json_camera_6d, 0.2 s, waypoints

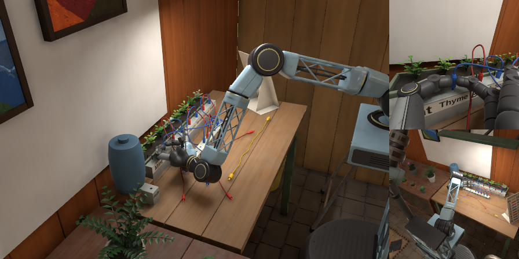R -131 65 1561, -65 -35 68, 76 -37 54, 5, tips 0 -16 158, 30 115 165, 0 12 161, -30 118 163. Base. Camera 1750, -3 -86 -51
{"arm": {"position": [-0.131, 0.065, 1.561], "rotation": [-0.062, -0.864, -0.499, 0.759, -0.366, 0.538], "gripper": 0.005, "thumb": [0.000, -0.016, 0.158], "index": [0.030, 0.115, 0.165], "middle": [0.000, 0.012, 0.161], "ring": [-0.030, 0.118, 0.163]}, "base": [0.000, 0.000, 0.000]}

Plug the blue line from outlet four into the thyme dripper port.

{"arm": {"position": [-0.130, 0.071, 1.565], "rotation": [-0.065, -0.863, -0.500, 0.761, -0.367, 0.535], "gripper": 0.000, "thumb": [0.000, -0.009, 0.154], "index": [0.030, 0.111, 0.167], "middle": [0.000, 0.000, 0.154], "ring": [-0.030, 0.110, 0.168]}, "base": [0.000, 0.000, 0.000]}
